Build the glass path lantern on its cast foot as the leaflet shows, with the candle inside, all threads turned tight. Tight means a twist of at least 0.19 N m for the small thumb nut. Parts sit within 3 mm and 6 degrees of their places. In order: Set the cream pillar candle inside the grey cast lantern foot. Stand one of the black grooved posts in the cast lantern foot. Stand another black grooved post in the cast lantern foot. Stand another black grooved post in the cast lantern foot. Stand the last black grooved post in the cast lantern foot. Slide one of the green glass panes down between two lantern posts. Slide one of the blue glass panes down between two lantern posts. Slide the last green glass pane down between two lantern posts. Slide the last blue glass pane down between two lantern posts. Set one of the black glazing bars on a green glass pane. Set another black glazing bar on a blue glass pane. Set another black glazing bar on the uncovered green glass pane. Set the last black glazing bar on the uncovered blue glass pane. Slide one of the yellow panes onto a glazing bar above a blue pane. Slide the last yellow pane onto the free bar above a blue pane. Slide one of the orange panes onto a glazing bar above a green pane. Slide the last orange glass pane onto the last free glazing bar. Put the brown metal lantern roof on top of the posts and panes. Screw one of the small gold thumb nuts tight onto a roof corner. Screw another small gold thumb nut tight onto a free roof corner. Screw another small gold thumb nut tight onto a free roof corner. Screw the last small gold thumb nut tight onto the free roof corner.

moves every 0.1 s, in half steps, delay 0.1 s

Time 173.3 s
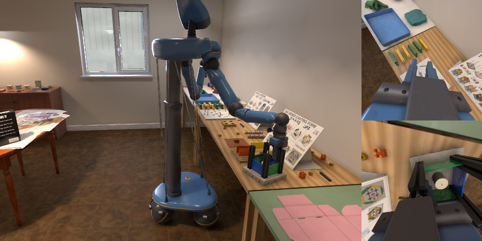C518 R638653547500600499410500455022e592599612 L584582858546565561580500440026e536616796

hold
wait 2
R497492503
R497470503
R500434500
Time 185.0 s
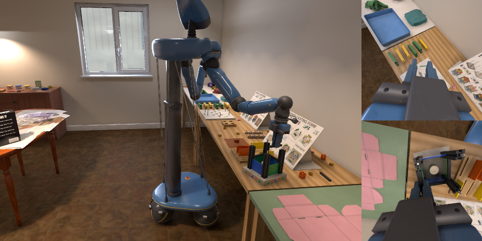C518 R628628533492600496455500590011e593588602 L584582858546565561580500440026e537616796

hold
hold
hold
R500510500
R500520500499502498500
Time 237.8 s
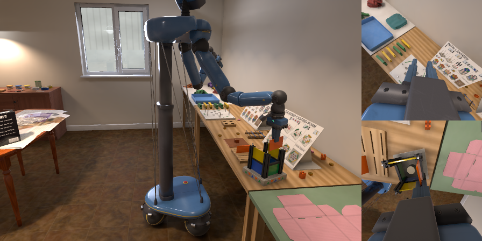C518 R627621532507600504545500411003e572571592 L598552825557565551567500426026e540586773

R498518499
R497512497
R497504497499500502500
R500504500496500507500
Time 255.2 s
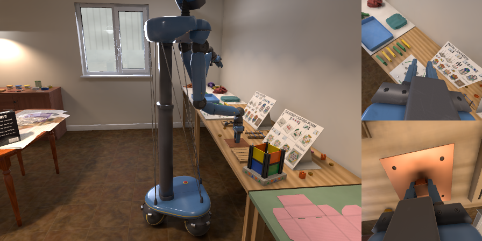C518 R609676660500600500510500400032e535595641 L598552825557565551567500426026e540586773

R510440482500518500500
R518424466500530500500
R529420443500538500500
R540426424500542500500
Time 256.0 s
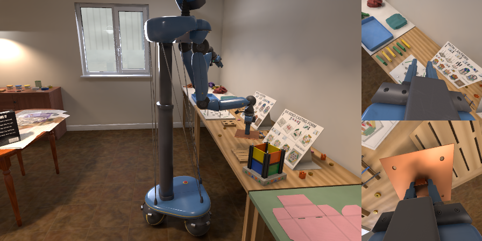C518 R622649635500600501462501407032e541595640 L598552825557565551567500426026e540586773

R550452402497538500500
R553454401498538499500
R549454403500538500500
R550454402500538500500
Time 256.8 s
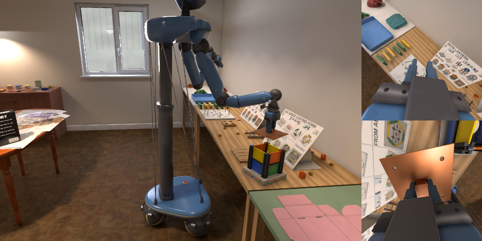C518 R645629592500600500417500444032e571586625 L598552825557565551567500426026e540586773

R526472449500520500500
R516482469500512500500
R506490487
hold
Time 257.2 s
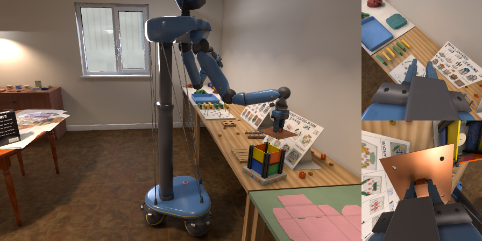C518 R650625581500600500410500455032e579579617 L598552825557565551567500426026e540586773

hold
hold
hold
hold
R490498490
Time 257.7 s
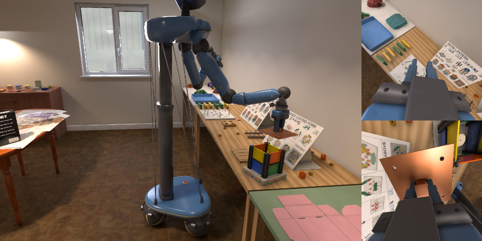C518 R650624581500600500411500455032e580579617 L598552825557565551567500426026e540586773

R478496474
R464496452
R450496435
R440496422500502500500
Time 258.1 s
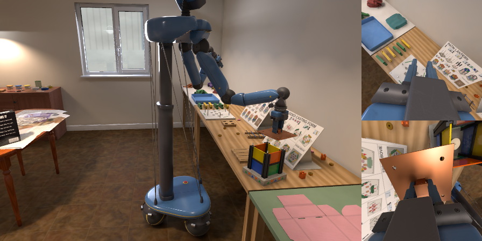C518 R646625575500600500411500455032e577580615 L599552825557565551567500426026e540586773

R435498415
R437498416
R445498426
R456498443
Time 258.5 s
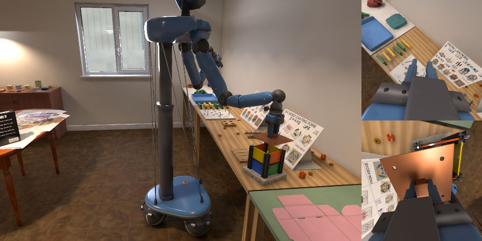C518 R632625557500600501410500456032e572580608 L598552825557565551567500426026e540586773

R469502459
R477504471
R482508478
R490512490
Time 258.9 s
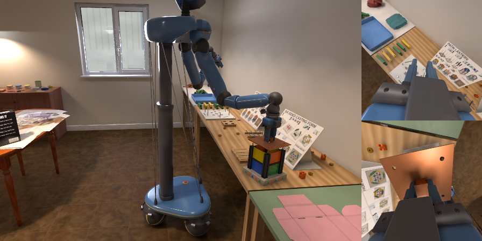C518 R624626547500600500410500456032e569579603 L598552825557565551567500426026e540586773

R497514497
R499514502
R499512502
R500512500
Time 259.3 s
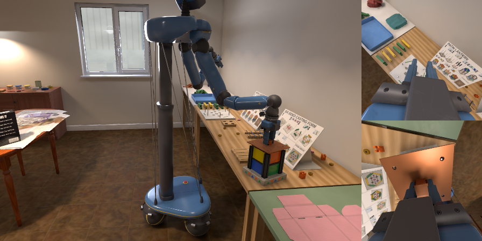C518 R623629545500600500410500456032e569579603 L598552825557565551567500426026e540586773

hold
hold
hold
R500502500
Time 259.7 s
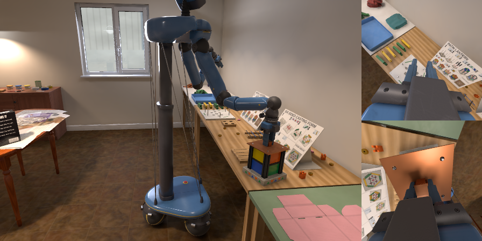C518 R623631545500600501410500456032e568579603 L598552825557565551567500426026e540586773

R500508500
R500510500
R498508499
hold
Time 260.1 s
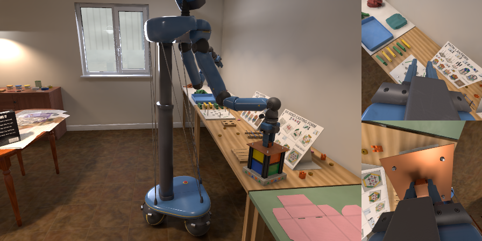C518 R623633545500600500410500456032e568580603 L598552825557565551567500426026e540586773

hold
R500504500500500500514
hold
hold
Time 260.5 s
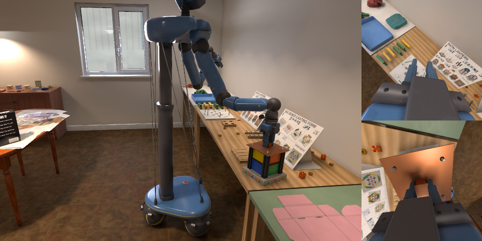C518 R623633545500600500410500456032e568579603 L598552826557565551567500426026e540586773

hold
hold
R500500500
hold
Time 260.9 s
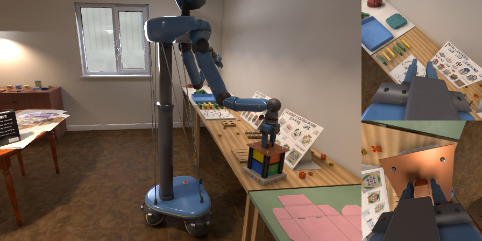C518 R623634545500600500410500456046e568580603 L598552825557565551567500426026e540586773

hold
hold
R500482500
R500464500
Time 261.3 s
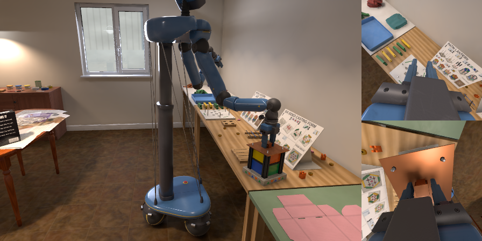C518 R623633545500600500410500456046e568579603 L598552825557565551567500426026e540586773

R499456502500498500500
R498456509500494500500
R496464530500486500500
R491478558500478500496
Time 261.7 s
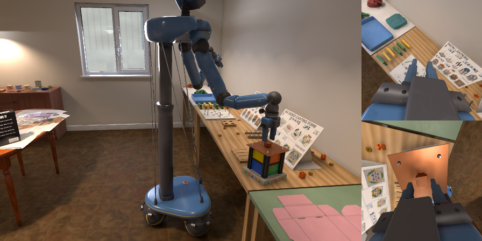C518 R623624547500600500412500453046e569579603 L598552825557565551567500426026e540586773

R490492588500472500500
R489504608498468499500
R487512616497468497500
R486518618497468497500
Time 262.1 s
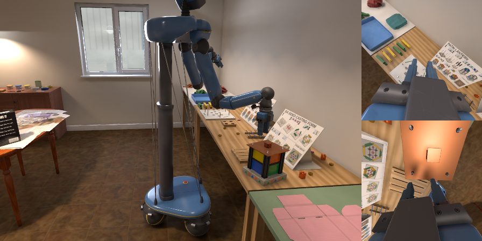C518 R620623567501600499425500434042e563587615 L598552825557565551567500426026e540586773

R486522618501468498500
R484522617503470500500
R484524617503470503500
R486524618502470504500
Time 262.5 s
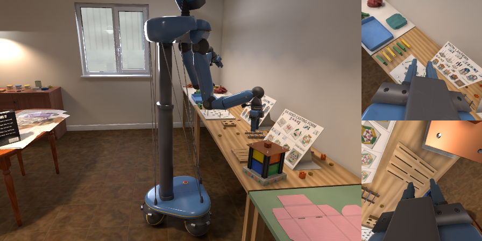C518 R617627594502600498442500418042e551593630 L598552825557565551567500426026e540586773

R486524618502470504500
R486524618503470503500
R486524618502470501500
R486524618502470501500
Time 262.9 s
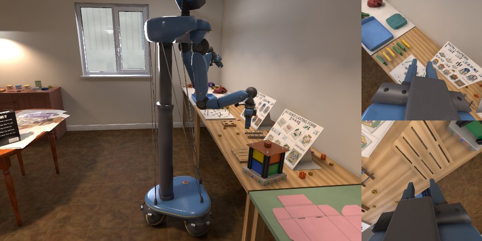C518 R614632620500600499463499407042e540595639 L598552825557565551567500426026e540586773

R486526618503470500500
R486526618503470500500
R487524619503468500500
R487524619503468500500
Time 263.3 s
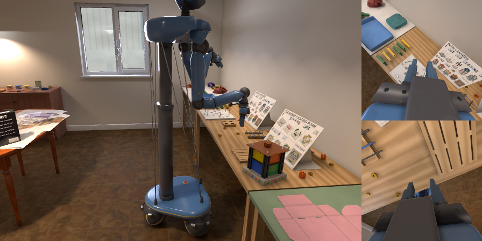C518 R610638646500600499486499401042e533595641 L598552825557565551567500426026e540586773

R487524619501470498500
R488524618500470500500
R488524618502470501500
R487524619503470500500
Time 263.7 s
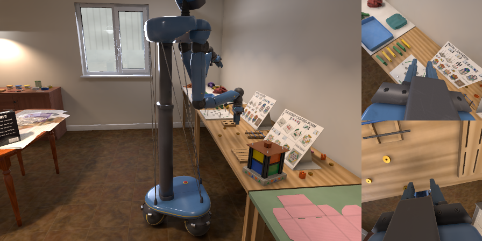C518 R607643672500600499510499401042e534595641 L598552825557565551567500426026e540586773

R487524619503470500500
R486524621502470501500
R489524620502470501500
R489526620503470500500
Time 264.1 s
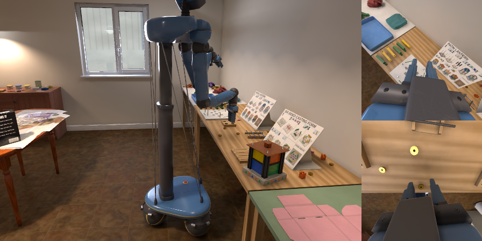C518 R604648698500600499533499406042e541595647 L598552825557565551567500426026e540586773

R487528619503468500500
R487532616502468501500
R489538608502470501500
R490542593503470500500
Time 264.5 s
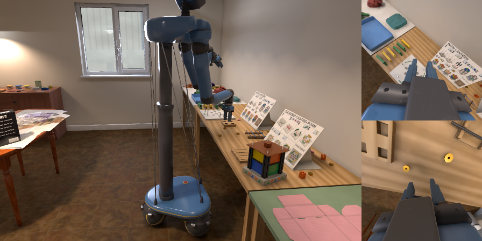C518 R601655724500600499555499416042e550592660 L598552825557565551567500426026e540586773

R493542562503478500500
R497542532501486498500
R501538514501492498500
R502530504
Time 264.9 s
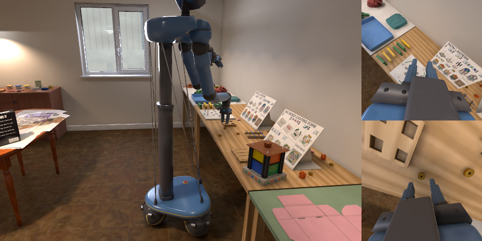C518 R600665735500600499567499426042e555587671 L598552826557565551567500426026e540586773

R502516501
hold
hold
R498500499
hold
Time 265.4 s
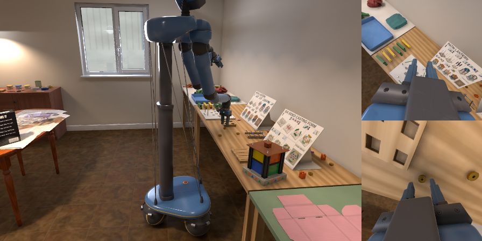C518 R600668736500600500567500426042e556586673 L598552825557565551567500426026e540586773

hold
hold
R501510498
R501522498
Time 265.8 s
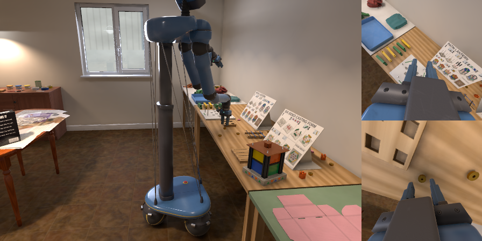C518 R600669736500600500567500426042e555587673 L598552825557565551567500426026e540586773

R502534501
R502540501
R500532500
R498520499500500500470
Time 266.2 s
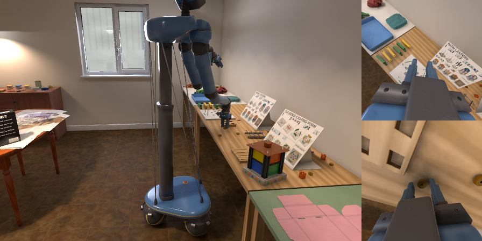C518 R600676735500600500567500426042e558585676 L598552825557565551567500426026e540586773

R500510500
R500504500
hold
hold
